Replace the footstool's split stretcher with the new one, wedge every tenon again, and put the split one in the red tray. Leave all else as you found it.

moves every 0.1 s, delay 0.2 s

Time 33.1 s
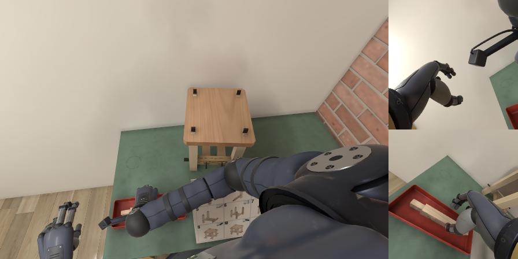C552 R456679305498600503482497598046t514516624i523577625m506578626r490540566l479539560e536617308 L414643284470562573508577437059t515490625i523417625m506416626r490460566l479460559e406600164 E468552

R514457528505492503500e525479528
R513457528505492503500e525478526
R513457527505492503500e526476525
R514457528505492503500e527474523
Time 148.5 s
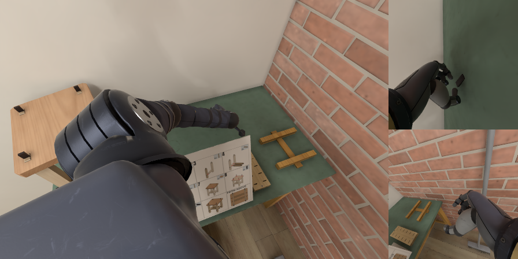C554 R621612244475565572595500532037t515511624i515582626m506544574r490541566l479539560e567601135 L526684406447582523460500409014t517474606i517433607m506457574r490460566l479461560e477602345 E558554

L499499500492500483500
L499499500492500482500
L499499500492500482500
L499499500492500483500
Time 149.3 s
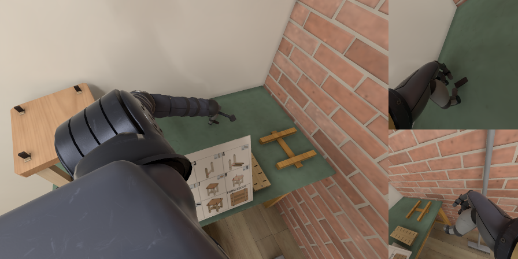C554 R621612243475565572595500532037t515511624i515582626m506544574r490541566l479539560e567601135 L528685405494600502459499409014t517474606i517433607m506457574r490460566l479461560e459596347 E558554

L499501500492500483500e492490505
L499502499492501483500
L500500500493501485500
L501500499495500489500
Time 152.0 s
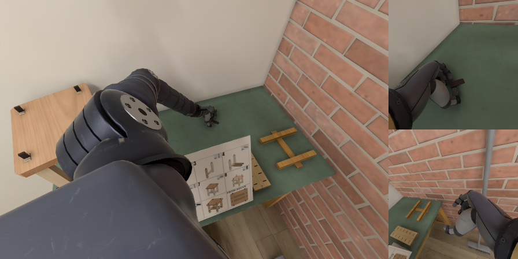C554 R621612243475565572595500532037t515511624i515582626m506544574r490541566l479539560e567601135 L529689405539590481458500409014t517474606i517433607m506457574r490460566l479461560e466585356 E558554

L500502500
hold
hold
L500502500
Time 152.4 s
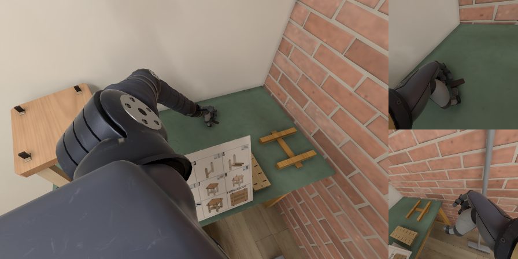C554 R621612244475565572595500532037t515511624i515582626m506544574r490541566l479539560e567601135 L529689405539590481458500409014t518474606i517433607m506457574r490460566l479461560e466585356 E558554

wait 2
Lt499495500i500505500
Lt500495500
hold
Li501505500
hold
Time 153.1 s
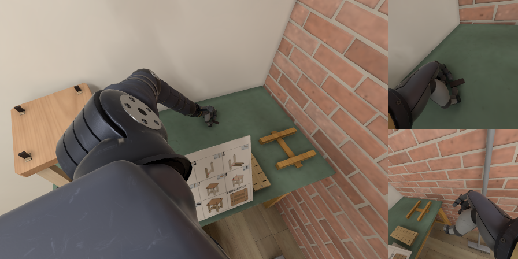C554 R621612244475565572595500532037t515511624i515582626m506544574r490541566l479539560e567601135 L529689405539590481458500409010t518471606i518436607m506457574r490460566l479461560e466585356 E558554

Lt499498500i500504500
Lt499497500i500504500
Li500502500
Lt500500499m500500499r500500499
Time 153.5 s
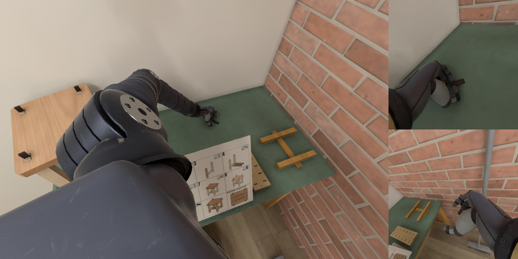C554 R621612244475565572595500532037t515511624i515582626m506544574r490541566l479539560e567601135 L529690405539590481458500409005t518469606i518440608m506457574r490460566l479461560e466585356 E558554

L500502499t500498498i500503498m500500497r500500497l500500497
hold
Lt500497499i501504498m500500497r500500497l501500497
Lm500500497r499500497l501499498
Lm500500497l501499498
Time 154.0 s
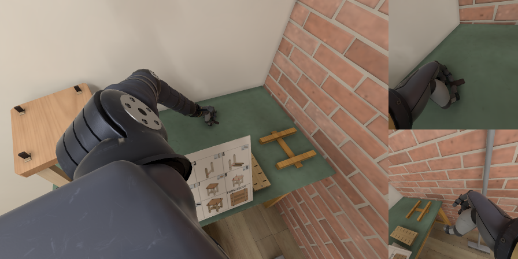C554 R621612244475565572595500532037t515511624i515582626m506544574r490541566l479539560e567601135 L529690405539590482458500409004t518467606i518441607m506457571r491460563l479461557e466585356 E558554

Lm500500497r500500497l500500498
Lm500500497l500500498
L500502499m500500497r500499497l500500498
hold
Lm500499498l500499499
hold
Lr500499499l500499499
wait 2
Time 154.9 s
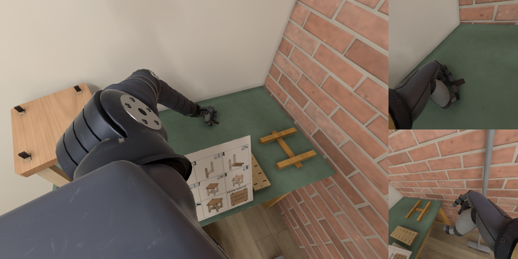C554 R621612244475565572595500532037t515511624i515582626m506544574r490541566l479539560e567601135 L529690405540590482458500409004t518467606i519441607m506455565r490458558l478459552e466585356 E558554

L500498499
L500495499
L500492500
L500491501t500499500i500503499m500500501r500500501l501500501
L500489500m500500502r500500502l501501502
L500486500
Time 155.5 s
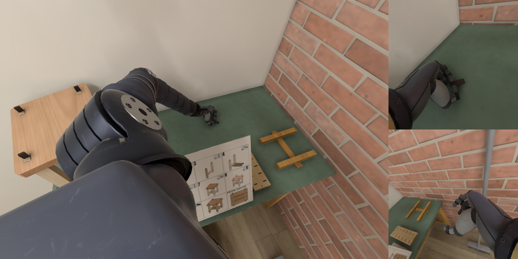C554 R621612243475565572595500532037t515511624i515582626m506544574r490541566l479539560e567601135 L529688404539590481458500409004t518467606i519441608m506455565r490458557l478459552e464584356 E558554

L500484500t500499499m500501502
L500485500
L500490500
hold
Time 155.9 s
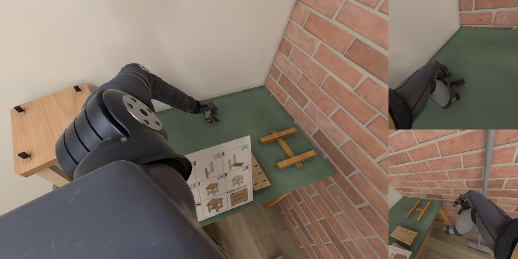C554 R621612243475565572595500532037t515511624i515582626m506544574r490541566l479539560e567601135 L529682405539590481458500409004t518467607i518441608m506456567r490458559l479460554e460580357 E558554

hold
hold
hold
R500499500
R500495500e500496500 L500495499e501495501
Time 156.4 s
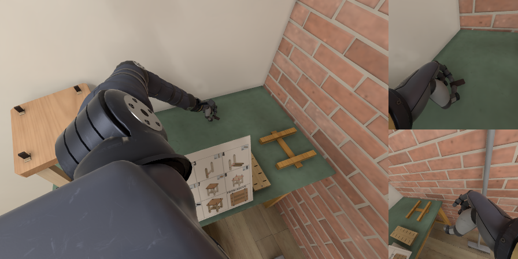C554 R621612243475565572595500532037t515511624i515582626m506544574r490541566l479539560e567601135 L529680405539590481458500409004t518467607i518441608m506457567r490458559l479460554e458579357 E558554

R500487500e500488500 L500487499e501487501
R500479500e500480500 L500479500e499480500
R500474499e501476500 L499475500e497476500
R500473499e502476499 L499473500e496476500
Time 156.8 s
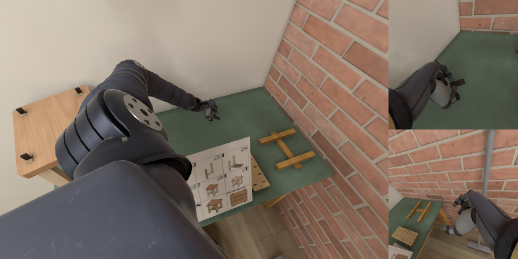C554 R621612244475565572595500532037t515511624i515582626m506544574r490541566l479539560e567602135 L529679405539590481458500409004t518467607i518441608m506457567r490458559l479460554e458580357 E558554

R499476500e501478500 L500475500e497477500
R500479500e500479500 L500479499e500479500
R500482500e499480500 L500482499e503480500
R500489500e497483500 L500488500e506484500
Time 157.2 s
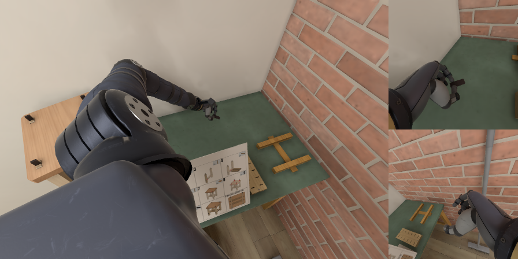C554 R621610244475565572595500532037t515511624i515582626m506544574r490541566l479539560e568602135 L529678405539590481458500409004t518467607i518441608m506457567r490458559l479460554e457579357 E558554

Le505493500
R500500500
hold
hold
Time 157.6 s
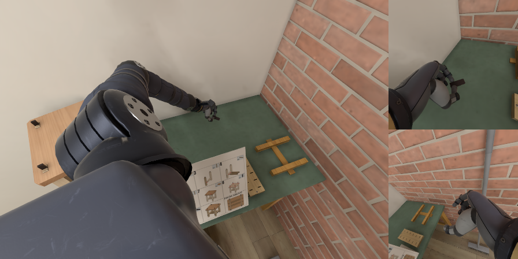C554 R621613243475565572595500532037t515511624i515582626m506544574r490541566l479539560e567601135 L529680405539590481458500409004t518467607i518441608m506457567r490458559l479460554e458579357 E558554

hold
L508497498501501501500
L514494497503502503500
L515492498504502505500
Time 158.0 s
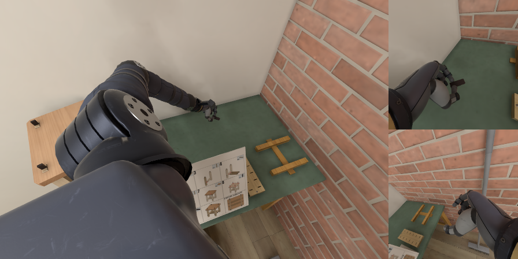C554 R621613243475565572595500532037t515511624i515582626m506544574r490541566l479539560e567601135 L529680405539590482458500409004t518467607i518441608m506457567r490458559l479460554e458579357 E558554

L512492501504501505500
L515491500504501504500
L516492499504502504500
L525488498506503507500
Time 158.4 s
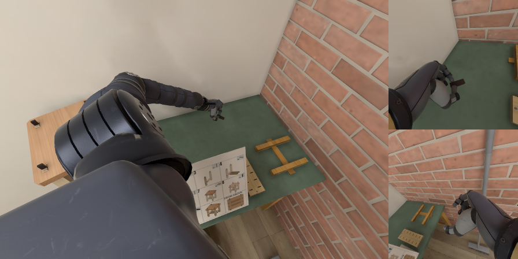C554 R621613244475565572595500532037t515511624i515582626m506544574r490541566l479539560e567601135 L535677404533593485455502411004t518467607i518441608m506457567r490458559l479460554e455585353 E558554

L538481497510504510500
L544479492512505513500
L542480486512505514500
L536484476512506514500
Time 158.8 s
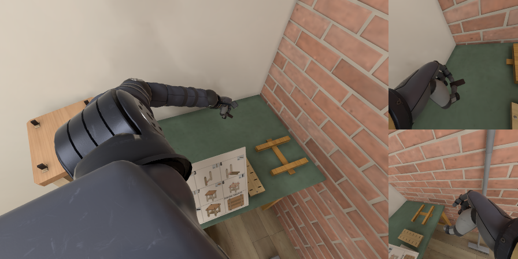C554 R621612243475565572595500532037t515511624i515582626m506544574r490541566l479539560e567601135 L547671403521598495450506413004t518467607i518441608m506457567r490458559l479460554e459590352 E558554

L531489468512506514500
L527492463513505513500
L526492460513505513500
L525493459512505514500t499498499r500501501l500500501
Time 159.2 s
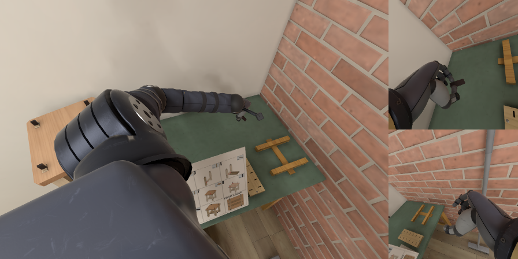C554 R621613243475565572595500532037t515511624i515582626m506544574r490541566l479539560e567601135 L561665393501599512442510419004t518467606i518441608m506457567r490458559l479460554e469595350 E558554

L526494459512505514500t499497498i501504498
L526494459512506514500i501505498m500499499r499500500l500500499e536511488
L525495460512506514500i501504498e538509487
L522499459512505514500r500499499e538510482
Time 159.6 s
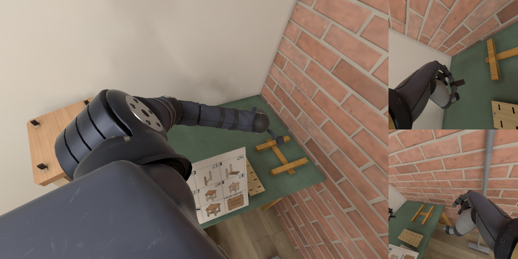C554 R621613243475565572595500532037t515511624i515582626m506544574r490541566l479539560e567601135 L571662376483594530434512426003t517467606i518441608m506457567r490459560l479460555e481601346 E558554

L519505456512505514500t500498499i500504499e537512477
L514512454511505514500e534512473
L511518453511505513500m500500501l500500501e531513470
L508522453511505513500r500501501e529513466
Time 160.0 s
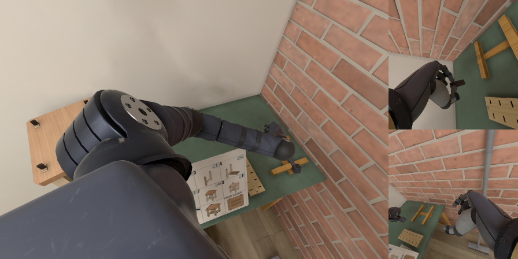C554 R621612243475565572595500532037t515511624i515582626m506544574r490541566l479539560e567601135 L579662359468582548426510434004t517467606i518441608m506456566r490458559l479460553e497605338 E558554

L505524455511505513500e528512463
L496528466510505511500
L484534481508504508500
L475536496505502506500
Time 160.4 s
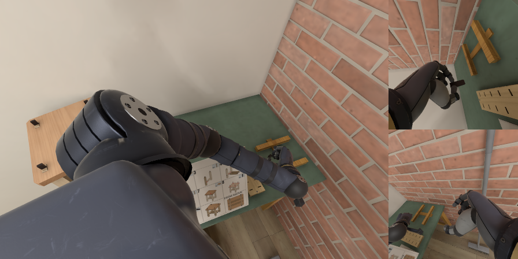C554 R621612243475565572595500532037t515511624i515582626m506544574r490541566l479539560e567601135 L582671340458566563420506441004t517467607i518441609m506456567r490459560l478460554e510610324 E558554

L472535505503501504500
L478532506503501500500
L486528503503501495500
L494518500502501495500
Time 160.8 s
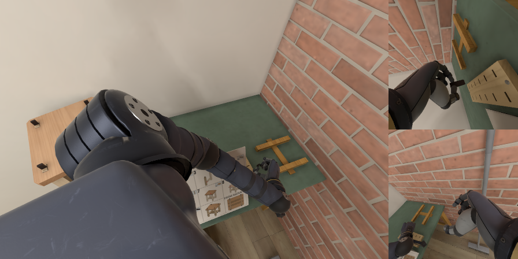C554 R621612243475565572595500532037t515511624i515582626m506544574r490541566l479539560e567601135 L572685339455557569418504444004t517467607i518441609m506456567r490459560l478460554e509615316 E558554

hold
L500501500
hold
hold
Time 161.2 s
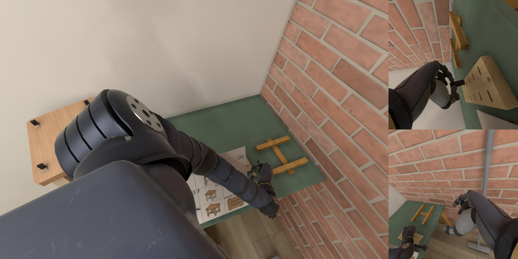C554 R621612244475565572595500532037t515511624i515582626m506544574r490541566l479539560e567601135 L570691340459557571417509445004t517467607i518441609m506456567r490459560l478460554e507617313 E558554

hold
L500500500500499499500
L500502500499497498500
L500504499499495497500
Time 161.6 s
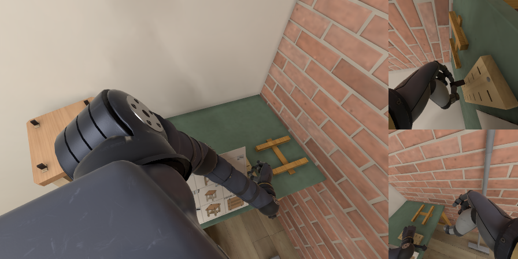C554 R621612243475565572595500532037t515511624i515582626m506544574r490541566l479539560e567601135 L570692339459557571417509445004t517467607i518441609m506456567r490459560l478460554e507617313 E558554

L500505499498495496500
L500505499498495496500
L500504500
L501504500500499500500
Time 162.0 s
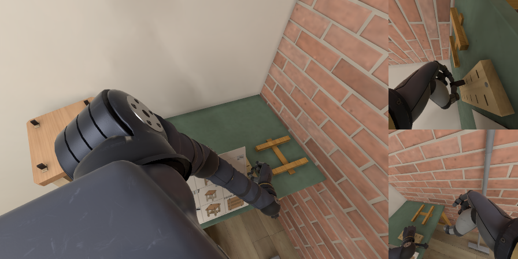C554 R621612243475565572595500532037t515511624i515582626m506544574r490541566l479539560e567601135 L569693339457561567422512439004t517467607i518441609m506456567r490459560l478460554e509618311 E558554

L502504500499500503500
L502504501498500506500
L503505501497500509500
L503506501497500509500
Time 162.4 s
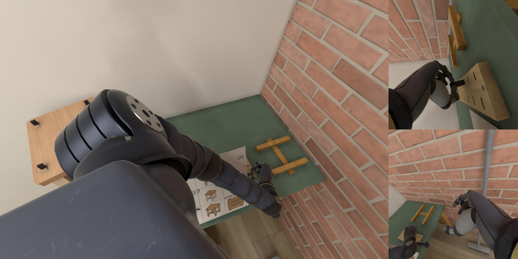C554 R621612244475565572595500532037t515511624i515582626m506544574r490541566l479539560e567601135 L570695339455561565423510437004t517467607i518441609m506456567r490459560l478460554e511617309 E558554

L502505501498500505500
L500505500499500502500
hold
Lt502498499i501504497
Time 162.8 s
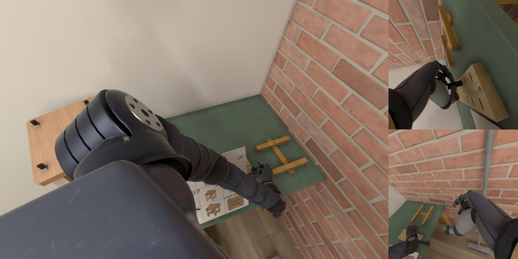C554 R621612244475565572595500532037t515511624i515582626m506544574r490541566l479539560e567601135 L571697340449558563422500437004t517467607i518441609m506456567r490459560l478460554e515616306 E558554

hold
hold
Lt500499499i500502499
Lt500500499i500501500
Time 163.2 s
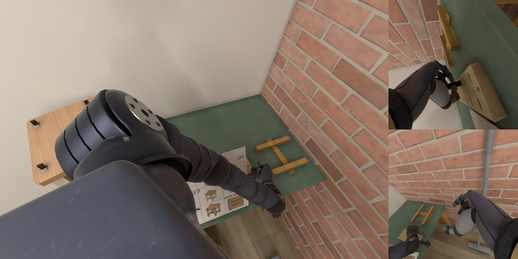C554 R621612243475565572595500532037t515511624i515582626m506544574r490541566l479539560e567601135 L571698339449558563422500437004t518467607i518441608m506456567r490459560l478460554e516616305 E558554

Lt499501500i500499501
Lt499503500i499497500
Lt499504501i499496500
Lt500507501i499491500m500500502r500500502l500500502
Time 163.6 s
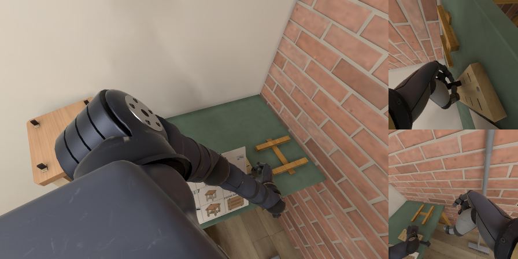C554 R621612243475565572595500532037t515511624i515582626m506544574r490541566l479539560e567601135 L571698339449558563422500437005t518468606i518441608m506456567r490459560l478460554e516616305 E558554

Lt500505500m500501504
Lt500502499i500495499m500501505
Lt500500499i500499499m500500505r500500502l500500502
Lm500500503
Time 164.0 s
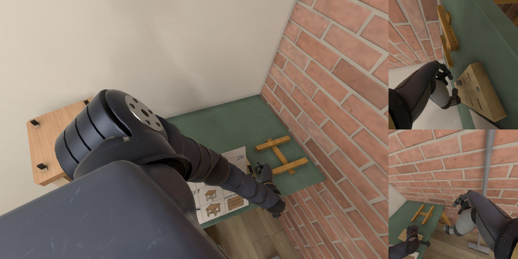C554 R621612243475565572595500532037t515511624i515582626m506544574r490541566l479539560e567601135 L570698339449558563422500437015t517475607i517432608m506456570r490459562l478460556e516616305 E558554

Lr500500502
Lr500500502l501500501
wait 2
L501486500r500501501l500501501
L503472499499500500500e487498526
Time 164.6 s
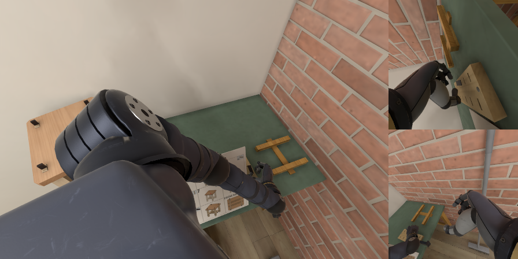C554 R621612243475565572595500532037t515511624i515582626m506544574r490541566l479539560e567601135 L571698339449558563422500437015t517474606i517432608m506457574r490459565l479460558e516616305 E558554

L509464499496501499500e489494530
L517461496493502498500
L524458496490502497500
L525460497488502496500
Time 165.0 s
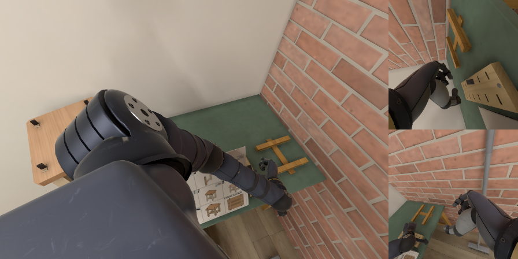C554 R621612243475565572595500532037t515511624i515582626m506544574r490541566l479539560e567601135 L574686339450561561421498438015t517474606i517432608m506457574r490460566l478461559e512615313 E558554

L520466503486503495500
L511474510483503494500
L504479516482503494500
L500483518482503494500e479489528
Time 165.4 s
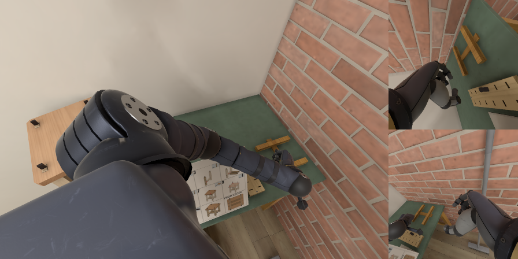C554 R621612244475565572595500532037t515511624i515582626m506544574r490541566l479539560e567601135 L583671338457575550419492442015t517474606i517432608m506457574r490460566l478461559e510611323 E558554

L499485518483504494500
L499485517483504493500
L499487516482504493500
L498490516482504494500
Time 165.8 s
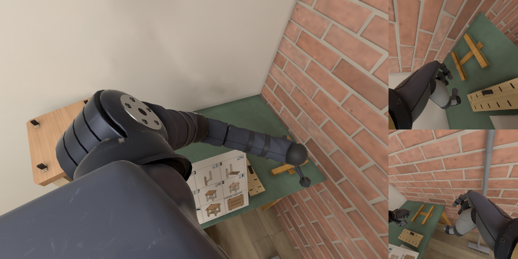C554 R621612243475565572595500532037t515511624i515582626m506544574r490541566l479539560e567601135 L584664344467589531415486450015t517474606i517432608m506457574r490460566l478461559e502607334 E558554

L496496514482503494500
L493502512482503494500
L492507510482504494500
L491510509482504493500
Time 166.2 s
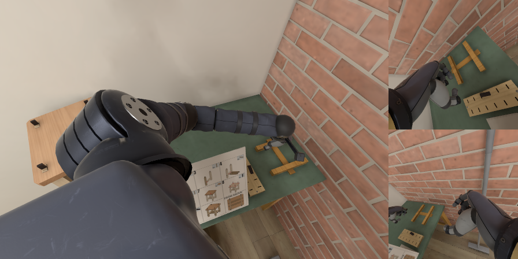C554 R621612243475565572595500532037t515511624i515582626m506544574r490541566l479539560e567601135 L583661350476597507411481459015t517474606i517432608m506457574r490460566l478461559e493603341 E558554

L491511509482503493500
L490512509482503494500
L491512508482504494500
L491513508483504493500
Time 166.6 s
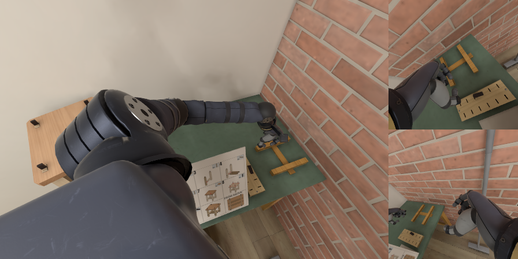C554 R621612243475565572595500532037t515511624i515582626m506544574r490541566l479539560e567601135 L580665353485597483407480469015t517474606i517432608m506457574r490460566l478461559e486602344 E558554

L491513508483503493500
L491513507482503494500
L491513507482504494500
L492512507484504494500
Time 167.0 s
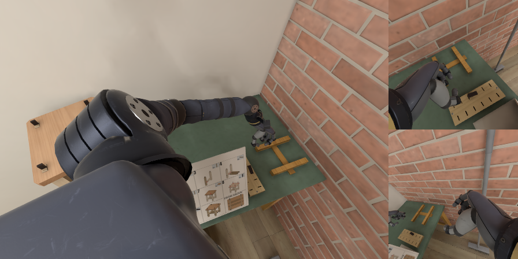C554 R621612243475565572595500532037t515511624i515582626m506544574r490541566l479539560e567601135 L576671355493591459404483479015t517474606i517432608m506457574r490460566l478461559e484602344 E558554

L495507504490502496500
L499502501496501498500
hold
hold
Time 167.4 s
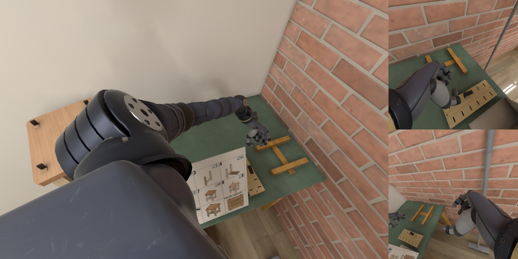C554 R621612243475565572595500532037t515511624i515582626m506544574r490541566l479539560e567601135 L573674357497582442402486486015t517474606i517432608m506457574r490460566l478461559e491604341 E558554

hold
Lt500502504i499496506
Lt501512514i498485515
Lt501523518i498471517
Lt500532512i499468509
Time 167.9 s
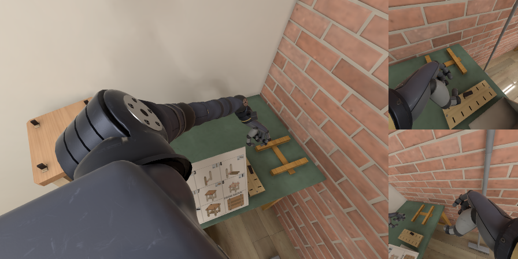C554 R621612243475565572595500532037t515511624i515582626m506544574r490541566l479539560e567601135 L574674357497582442402486486016t517475607i517431609m506457574r490460566l478461559e492604341 E558554

Lt498527504
Lt497516499
hold
hold
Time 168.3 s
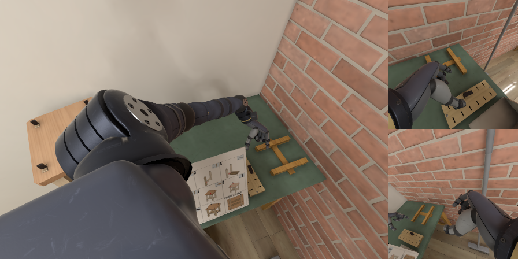C554 R621612243475565572595500532037t515511624i515582626m506544574r490541566l479539560e567601135 L574674357497582442402486486065t517506624i515396624m506457574r490460566l478461559e491604341 E558554

hold
R500505500e500505500 L500505500e499504501
R500513500e500513500 L500513500e499512501
R500521500e499520500 L500521500e500520500
R500524500e499523500 L500524500e502522499
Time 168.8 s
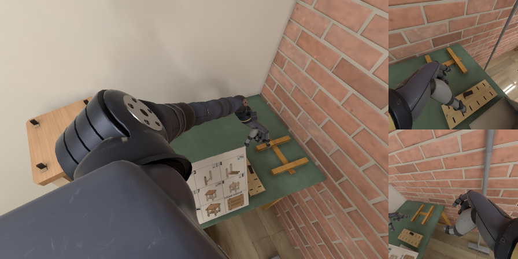C554 R621613244475565572595500532037t515511624i515582626m506544574r490541566l479539560e567600135 L574675357496582442402486486072t515512623i515395624m506457574r490460566l478461559e492603342 E558554

R500524500e499522500 L500524500e502522499
R500520500e500521500 L500520500e499521500
R500512500e502516500 L500512500e497516502
hold
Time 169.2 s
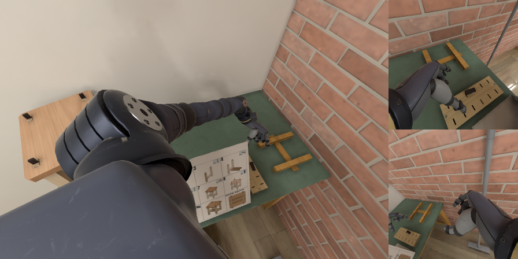C554 R621614243475565572595500532037t515511624i515582626m506544574r490541566l479539560e567600135 L573676357496582442402486486072t515512623i515395624m506457574r490460566l478461559e492603341 E558554

hold
hold
hold
hold
